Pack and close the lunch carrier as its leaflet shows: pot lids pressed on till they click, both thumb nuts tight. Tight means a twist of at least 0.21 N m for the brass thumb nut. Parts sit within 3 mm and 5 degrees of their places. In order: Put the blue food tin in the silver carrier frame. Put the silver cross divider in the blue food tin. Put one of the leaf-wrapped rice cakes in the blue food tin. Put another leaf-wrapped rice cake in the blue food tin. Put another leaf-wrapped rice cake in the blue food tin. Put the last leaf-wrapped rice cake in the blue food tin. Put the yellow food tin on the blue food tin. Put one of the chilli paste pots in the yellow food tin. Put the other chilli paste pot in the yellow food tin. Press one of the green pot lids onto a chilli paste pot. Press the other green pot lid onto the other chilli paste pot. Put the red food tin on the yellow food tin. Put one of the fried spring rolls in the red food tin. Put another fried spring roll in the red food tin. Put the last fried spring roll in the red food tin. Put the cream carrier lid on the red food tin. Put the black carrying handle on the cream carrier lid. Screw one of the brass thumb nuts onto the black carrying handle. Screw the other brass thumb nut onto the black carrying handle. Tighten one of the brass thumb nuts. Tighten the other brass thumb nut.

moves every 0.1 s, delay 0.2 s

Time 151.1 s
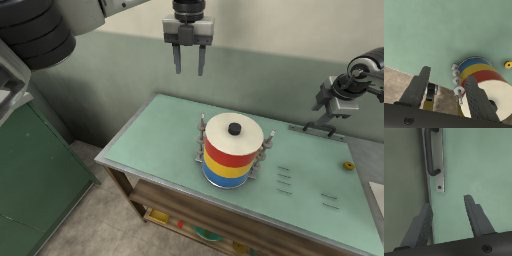C547 R607596355511594531480533408046e618536268 L496557357500600500598500482051e449513304 E500546

R520508508504508502500
R509503504
hold
hold
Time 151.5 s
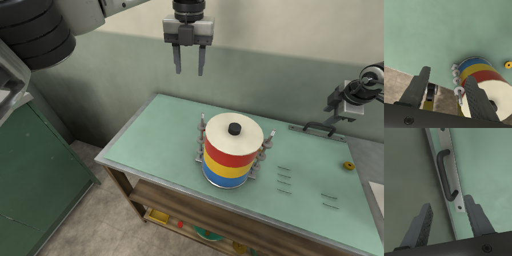C547 R617600358513593535467537413046e617538268 L496557357500600500598500482051e449513304 E500546

hold
R508511503500500500486
R515523507
R515529508
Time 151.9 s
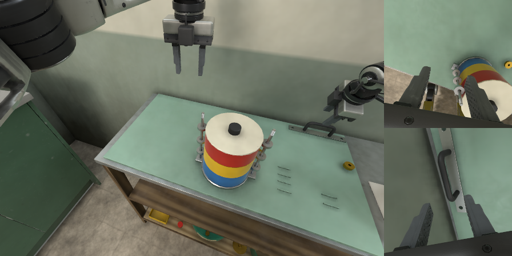C547 R618601359513593535468538413046e617539269 L496557357500600500598500482051e449513304 E500546

R511528508
R507524506
R503519504
R501510502
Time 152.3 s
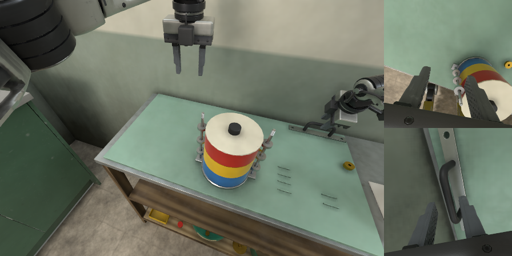C547 R623613362513593535468537413032e613544273 L496557357500600500598500482051e449513304 E500546

R500503501
hold
hold
R500500500500500500468
hold
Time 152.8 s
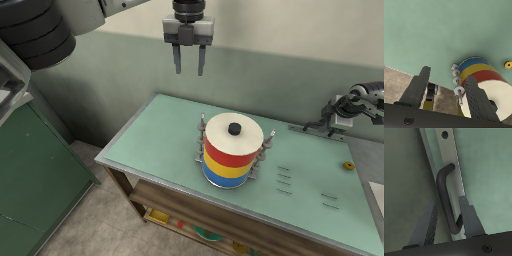C547 R623616363513593535468537413032e612545274 L496557357500600500598500482051e449513304 E500546

hold
hold
R499498500
R493486497
R485473494
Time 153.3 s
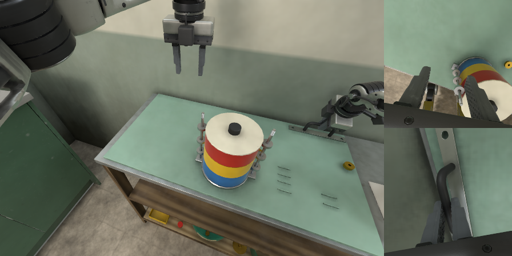C547 R623616363513593535468537413011e612545274 L496557357500600500598500482051e449513304 E500546

R473466489e512482487
R463467486e510484489
R458469484e508486490
R457469483
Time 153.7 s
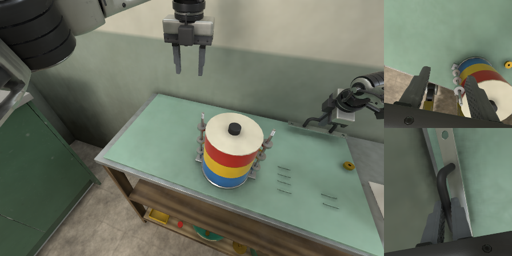C547 R614605359513593535468538413011e616539269 L496557357500600500598500482051e449513304 E500546

R457469483
R457469483
R456470483
R456470484
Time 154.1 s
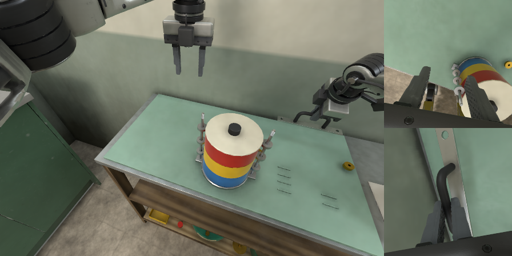C547 R594590351513593535468538413011e618535267 L496557357500600500598500482051e449513304 E500546

R456469484
R456469483
R455470483
R455471483
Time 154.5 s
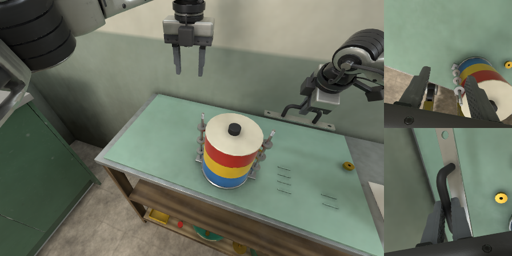C547 R575577344513593535468538413011e616532271 L496557357500600500598500482051e449513304 E500546

R455473483e483487522
R454475482e479485524
R452479481
R451481481
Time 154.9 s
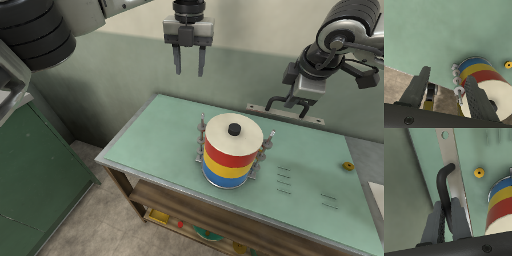C547 R558567338513593535467538413011e609527280 L496558357500600500598500482051e449513304 E500546

R450481482e468480526
R452484482e468475522
R460489484e470474516
R470493488e477479510
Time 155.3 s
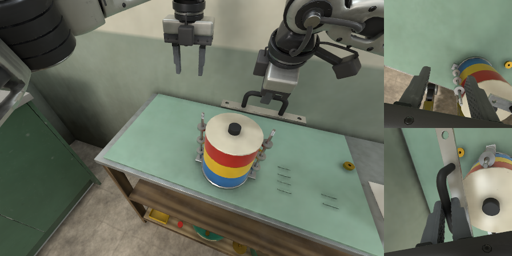C547 R534557328513593535468538413011e596519291 L496557357500600500598500482051e449513304 E500546

R484496494
R495499498
hold
hold
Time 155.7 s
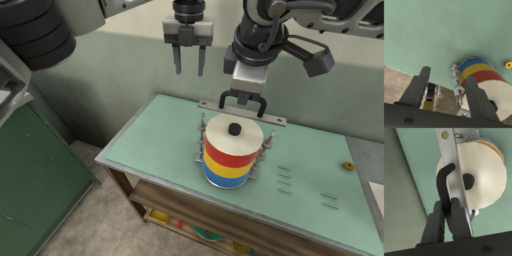C547 R526555325513593535468537413011e590513294 L496557357500600500598500482051e449513304 E500546

R500508500
R500516500500499500500
R500516501
R500511500
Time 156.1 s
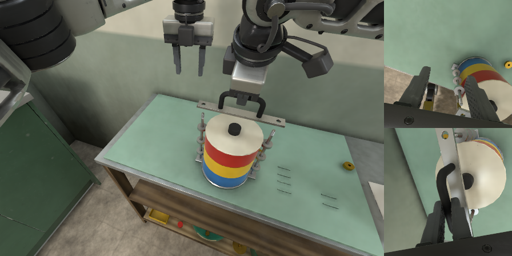C547 R526558325513593535468537413011e590515294 L496557357500600500598500482051e449513304 E500546

R500509500
R500508500
hold
R500501500
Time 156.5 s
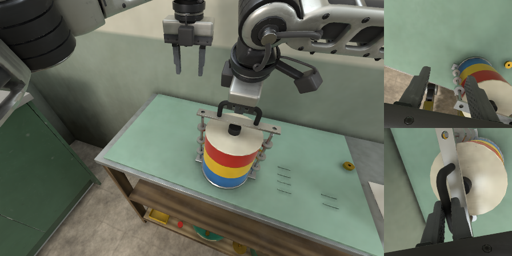C547 R526563325512593535468537413011e590517295 L496557357500600500598500482051e449513304 E500546

hold
hold
R500505500
R500510500
R500508500
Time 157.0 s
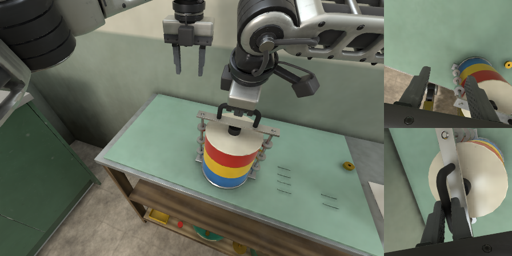C547 R526564325512593535468537413011e590518295 L496557357500600500598500482051e449513304 E500546

hold
hold
R500501499500500500539
hold
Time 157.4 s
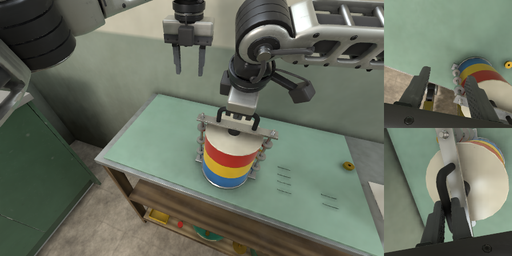C547 R526566325512593536468538413011e590519295 L496557357500600500598500482051e449513304 E500546

hold
hold
R500498500
R501488499
